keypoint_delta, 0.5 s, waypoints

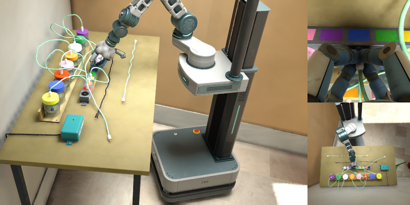R -252 988 1581, -50 86 1, -63 -36 -69, 6, tips 0 -8 154, 9 0 155, 0 17 157, -14 0 157. Base. Camera 1049, 4 61 79, 100 -6 0

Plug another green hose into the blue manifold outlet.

R500514501499500496506504504t500521484i466500472m500459469r542500467 B500500500
